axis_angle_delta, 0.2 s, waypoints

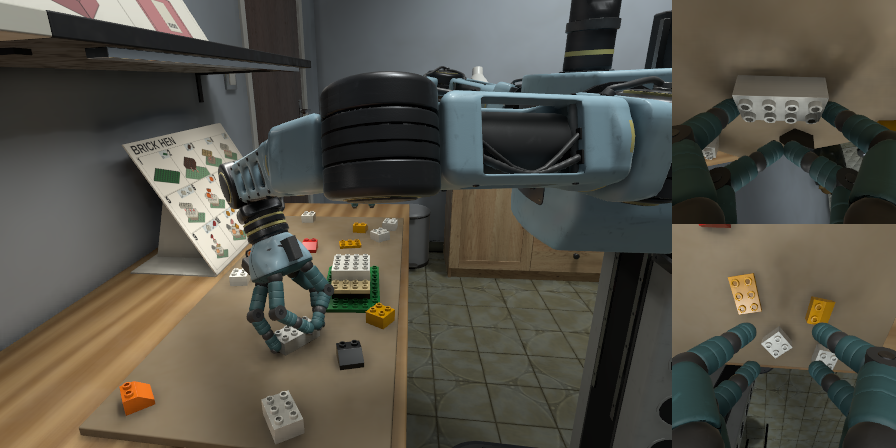R 407 -211 909, 0 0 -100, 12 -99 0, 44, tips 19 -30 131, 19 30 131, -19 30 130, -19 -29 131. L 433 216 840, -40 30 -87, -56 -83 -2, 62, tips 17 36 130, 19 -42 131, -19 -8 124, -19 7 124. Base. Camera 285 691 1157, 19 -93 -32, -98 -19 -4

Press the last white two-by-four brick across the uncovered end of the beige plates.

right position: 0.1 0.0 0.1; gripper: 4.4; thumb: 0.0 0.0 -0.1; index: 0.0 0.0 0.0; middle: 0.0 0.0 0.0; ring: 0.0 -0.1 0.0
left position: 0.0 0.0 0.2; rotation: -0.31 0.69 0.66 0.7; gripper: 9.1; thumb: 0.1 1.8 0.1; index: 0.0 -1.6 0.0; middle: 0.0 -3.3 0.6; ring: 0.0 3.3 0.6
base: 0.1 -0.1 0.0
